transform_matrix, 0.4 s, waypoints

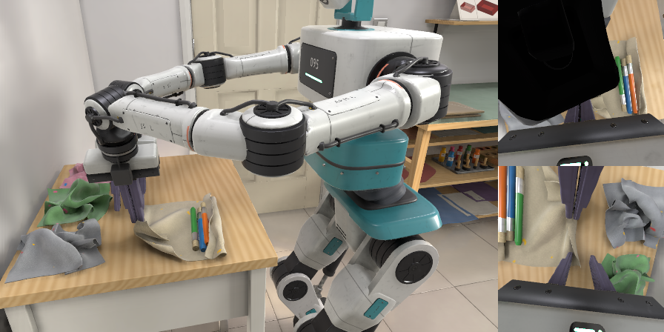R 588 -7 826, 8 11 -99, 100 -4 8, 43. L 561 93 855, -5 -24 -97, -100 4 4, 2. Base. Camera 470 790 1270, -19 -89 -41, -98 21 0
right matrix: 0.031 0.996 0.083 0.588 0.994 -0.040 0.107 -0.007 0.109 0.080 -0.991 0.826; gripper: 0.043
left matrix: -0.027 -0.998 -0.048 0.561 -0.971 0.037 -0.238 0.093 0.239 0.040 -0.970 0.855; gripper: 0.002
base: 0.000 0.000 0.000

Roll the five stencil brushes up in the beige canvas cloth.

right matrix: 0.032 0.996 0.088 0.589 0.993 -0.041 0.108 -0.007 0.111 0.084 -0.990 0.819; gripper: 0.040
left matrix: -0.027 -0.998 -0.048 0.561 -0.971 0.038 -0.238 0.093 0.239 0.040 -0.970 0.855; gripper: 0.000
